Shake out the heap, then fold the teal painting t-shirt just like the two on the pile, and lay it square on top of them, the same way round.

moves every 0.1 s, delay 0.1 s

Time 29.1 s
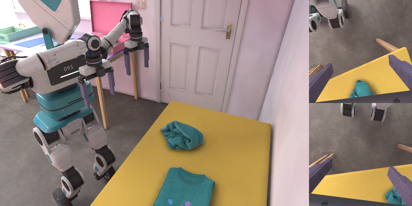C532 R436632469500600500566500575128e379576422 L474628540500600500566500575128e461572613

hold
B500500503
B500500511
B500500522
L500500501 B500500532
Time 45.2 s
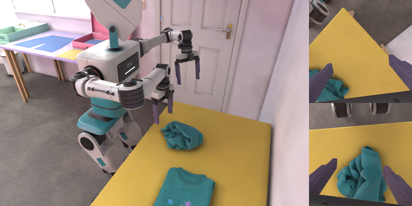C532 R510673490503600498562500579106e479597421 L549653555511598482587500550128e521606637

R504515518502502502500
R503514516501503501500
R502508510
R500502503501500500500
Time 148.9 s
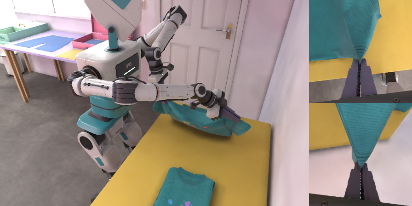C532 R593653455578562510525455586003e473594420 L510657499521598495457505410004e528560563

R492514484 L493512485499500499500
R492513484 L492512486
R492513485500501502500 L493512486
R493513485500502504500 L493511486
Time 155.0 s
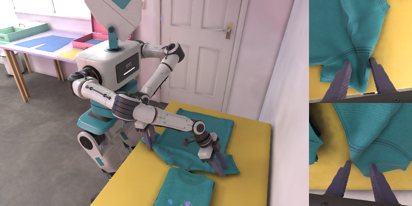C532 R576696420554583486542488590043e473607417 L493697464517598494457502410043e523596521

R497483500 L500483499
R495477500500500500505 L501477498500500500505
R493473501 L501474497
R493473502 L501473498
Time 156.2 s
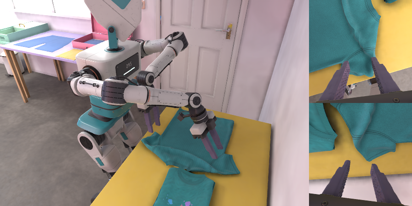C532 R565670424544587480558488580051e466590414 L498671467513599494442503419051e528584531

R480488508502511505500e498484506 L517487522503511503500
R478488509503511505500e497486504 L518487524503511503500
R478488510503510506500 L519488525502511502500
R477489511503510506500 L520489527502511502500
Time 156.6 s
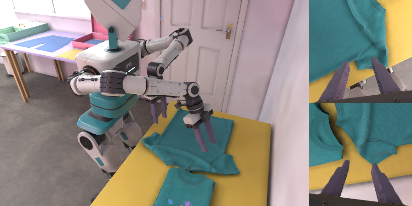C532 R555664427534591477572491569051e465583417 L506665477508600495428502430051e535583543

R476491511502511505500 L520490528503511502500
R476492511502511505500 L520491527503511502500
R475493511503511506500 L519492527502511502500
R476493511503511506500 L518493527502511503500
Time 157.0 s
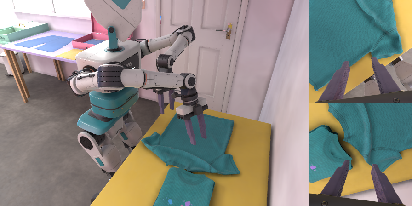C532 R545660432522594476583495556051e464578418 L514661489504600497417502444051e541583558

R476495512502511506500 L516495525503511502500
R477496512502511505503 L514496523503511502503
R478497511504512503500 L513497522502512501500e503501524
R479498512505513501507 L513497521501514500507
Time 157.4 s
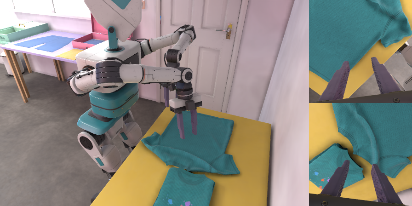C532 R533658438510597477592499538052e462575418 L522658502500600500408500462051e544585573

R479499514504514500500e492492499 L513497520500514500500
R479498514504514500504e492491500 L512498520500514500505
R480498515505514501500 L512499520500514500500
R480499517505514501503 L512498519501514500504
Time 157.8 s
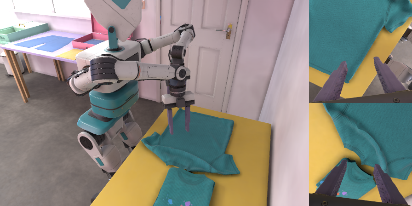C532 R525657443507598481598497520062e459572418 L527657510500600499402500480062e545587582

R480499518505514500500 L512498520501514500500
R480498518505514500504 L511498520500514499503
R480498519504514500500 L511499519500514499500
R481499520504514500504 L511499519500514500504
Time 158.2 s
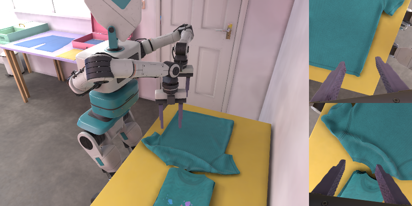C532 R516656451503599487600497498069e455570417 L531657518500600499400500502069e544589592

R481499521505514500500e493493501 L511499519501514500500
R480499521505514501504e493492502 L511499520501514500504
R480499521505513501500 L510499519500514500500
R480500522505513500503 L510500519500514500503
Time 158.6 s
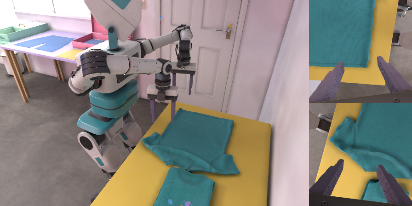C532 R507656460501600493597498477077e452567417 L536656527500600499403500523077e543592601

R480500522505514500500 L510500519501514500500
R482500520504513500500 L509499517501513500500
R489500513502508500500 L505499511500508500500
hold
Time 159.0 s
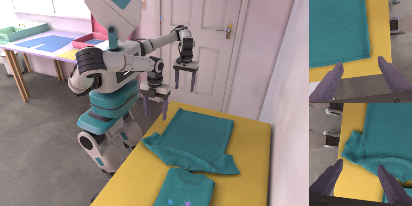C532 R498656469501600499591499458080e450565417 L540656535500600500409500542080e540595609

R500500500501500501500
hold
R500500500
L502501500500501500497
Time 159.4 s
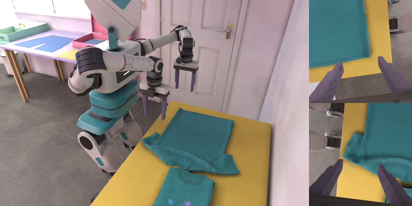C532 R498656469500600500590500457080e449565417 L540656535500600500410500543080e540596610

L509505498500508500500e501501499
L517510496500515499500e502503498
L520512496499518499500e502505498
L520513497499518500494
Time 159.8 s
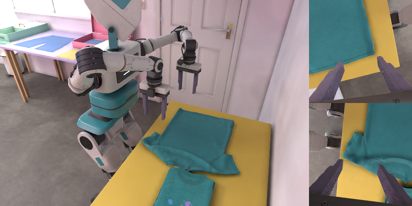C532 R498656469500600500590500457080e449565417 L545659534500600499418500557077e540596610

L519513497499518500500
L518512497499518499497
L517512496499518499500
L516513496500519499497
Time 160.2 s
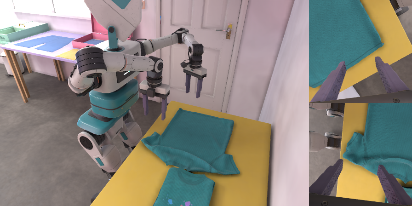C532 R498656469500600500590500457080e449564417 L554664533500600498436501577068e541599609

L516513497500519499500
L515513498499518499497
L514513498499518500500
L513513497499519499497
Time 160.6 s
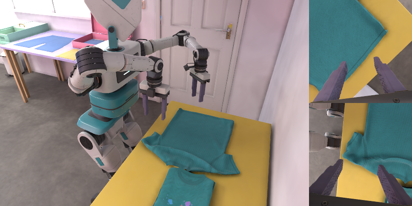C532 R498656469500600500590500457080e449564417 L560670532499600497461502592062e543603607

L513513497499519499500
L512513498499518499497
L511513498500518500500e502502495
L510513498500518500497
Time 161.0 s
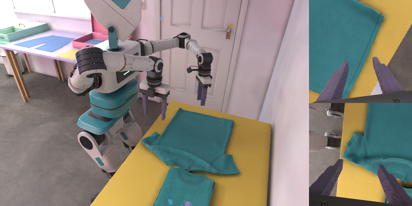C532 R498656469500600500590500457080e449564417 L566676531499600496488504599056e544606605

L509513498499518499500
L508514499499519499497
L508514499499519499500
L507514499499518500496
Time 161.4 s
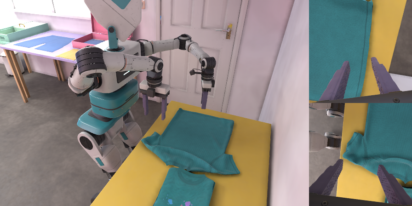C532 R498656469500600500590500457080e449564417 L570682530498600496517505598050e544607603

L506515499499518500500
L505515500500517499500
L504515500500510499500
L505516500
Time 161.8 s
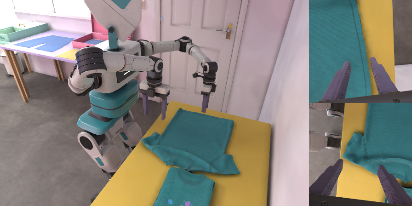C532 R498656469500600500590500457080e449564417 L572689530497600496542505591046e545611602

L504517500500501500500
L503517500
L502515500
L501512500
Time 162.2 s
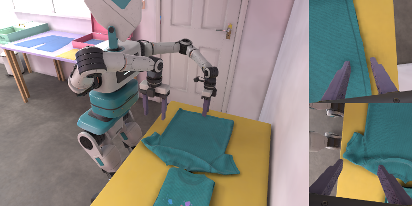C532 R498656469500600500590500457080e449564417 L574696530497600495543505590046e545614600

L501508500
L501506500
L500504500
hold
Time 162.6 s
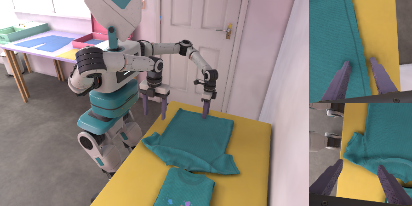C532 R498656469500600500590500457080e449564417 L574700530497600495543505590046e546616600

L500502500
hold
hold
L500502500500500500494
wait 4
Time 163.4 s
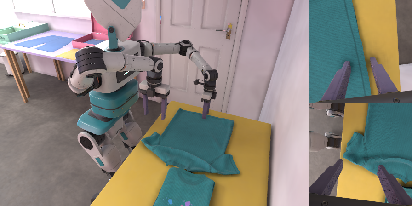C532 R498656469500600500590500457080e449564417 L574700530498600496543505590041e546616599

hold
L500502500499500500493
hold
hold
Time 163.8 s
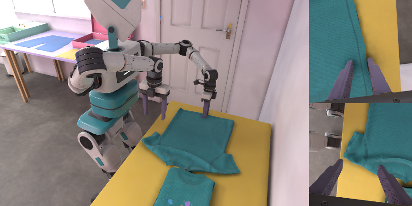C532 R498656469500600500590500457080e449564417 L574700529498600495543506590033e546616600

hold
L500502501501499500494
hold
L500502501500500500500
L500502500500500500497
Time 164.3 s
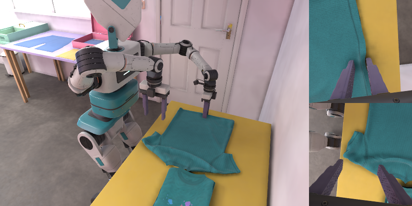C532 R498656469500600500590500457080e449564417 L574700529498600495542505590027e546616600

hold
L500502501
L500502501500500500496
hold
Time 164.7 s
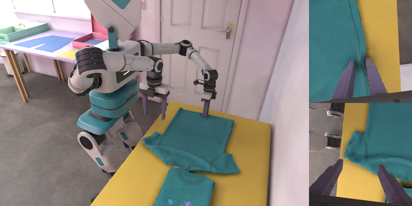C532 R498656469500600500590500457080e449564417 L574700529498600495543506590024e545616600

hold
L500502501501500500493
hold
hold
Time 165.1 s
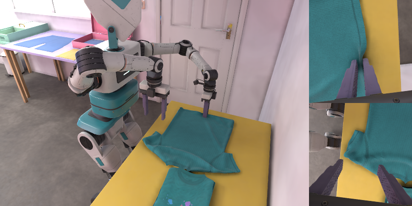C532 R498656469500600500590500457080e449564417 L574700529498600495543506590013e545616600

L500503502500500500495
hold
hold
L500503501501500500495
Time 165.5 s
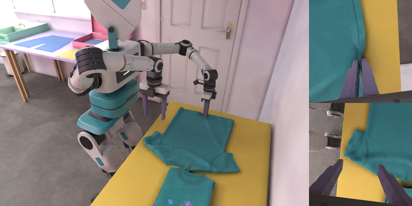C532 R498656469500600500590500457080e449564417 L574700529498600494543506590007e545616600

hold
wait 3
L500503502
L501502502
L501502503
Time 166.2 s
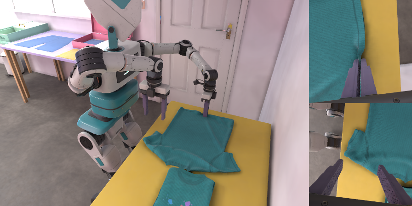C532 R498656469500600500590500457080e449564417 L574700529498600495543506590004e545616600

L502502504
L502501505
L502501506
L503500507
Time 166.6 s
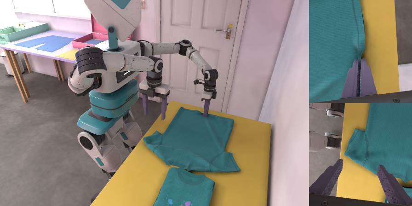C532 R498656469500600500590500457080e449564417 L575700530498600495543506590004e545616601

L504499507
L504499508
L503498507
L502498505
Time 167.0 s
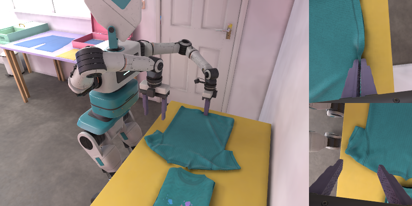C532 R498656469500600500590500457080e449564417 L576699533498600495543505590004e545615602

hold
hold
hold
L501500501500500500510
L502500503500500500513
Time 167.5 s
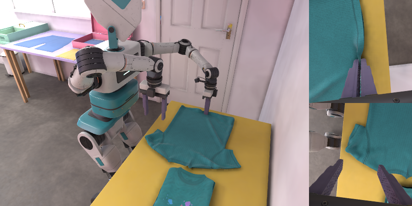C532 R498656469500600500590500457080e449564417 L577699535498600495543505590004e544615603

L502500504
L501500504500500500522
L501499503
L501498503500500500508
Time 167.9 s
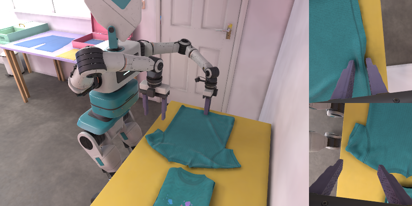C532 R498656469500600500590500457080e449564417 L577699536498600495543505590026e544615604

L502497503
R500501500500500500494 L501497502500499500503
R499504502 L501494502501496500500e500492501
R497508504500500500487 L500489503502493500503e500491500
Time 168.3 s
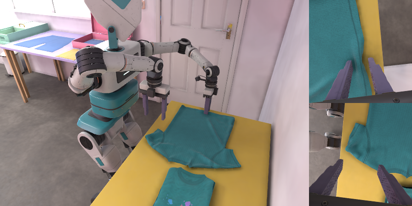C532 R498656469500600500590500457080e449565417 L578697537498600495541505591037e544615605

R495513506 L499484503502492499500
R494517507500500500480 L497482504502491499500
R494518508e507501505 L496483504502491499500
R494517507 L496487503502490500500
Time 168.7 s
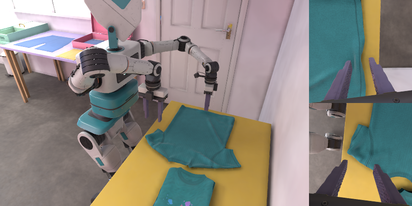C532 R496662472500600500590500457060e452565418 L577690539500600498529502596040e543611606

R495514507 L496492503502487500500
R496512506 L494496503501484500503
R497511505 L493497503500483500500
R497510505500500500497 L492497504500483500500
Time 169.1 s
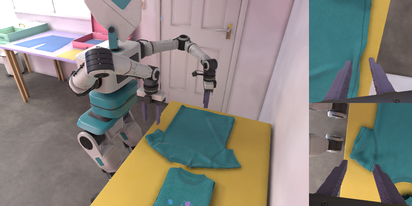C532 R494669475500600500590500457060e455566420 L575687540500600500508500600040e543610608

R497510505 L491498504500483500500
R497510504 L490498505500482500500
R497510504 L489498505500482501500
R497509505500500499497 L487498505500483501500
